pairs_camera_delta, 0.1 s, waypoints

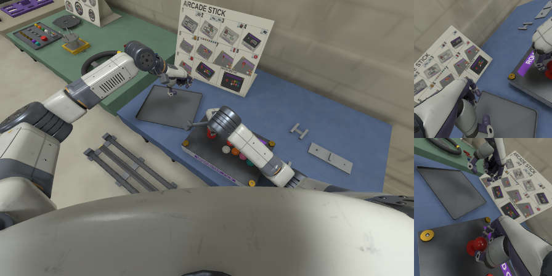R 19 -38 630, 0 48 88, -12 -87 47, 17, tips 14 25 124, 16 69 125, 6 45 69, -10 41 63, -21 41 56. L -111 -203 657, -1 47 88, -80 53 -29, 28, tips 16 -17 107, 16 -77 108, 7 -43 74, -10 -40 66, -21 -39 59. Base. Head -3 62. Camera 647, 0 -47 -88

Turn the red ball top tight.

R: position x=-1 y=+0 z=-1 rotation rx=-0.1 ry=-0.2 rz=+0.2 grip=+5 thumb thumb_x=+4 thumb_y=-4 thumb_z=+0 index index_x=-2 index_y=+5 index_z=+0 middle middle_x=+0 middle_y=+0 middle_z=-1 ring ring_x=+0 ring_y=+0 ring_z=+0 little little_x=+0 little_y=+0 little_z=-1 | L: position x=+0 y=+0 z=+0 grip=+1 thumb thumb_x=+0 thumb_y=+0 thumb_z=+0 index index_x=+1 index_y=+1 index_z=+1 middle middle_x=+0 middle_y=+0 middle_z=-1 ring ring_x=+0 ring_y=+0 ring_z=+0 little little_x=-1 little_y=+0 little_z=+0 | base forward=+0 left=+0 turn_left=+0.0 | head pan=-0.3 tilt=-0.1
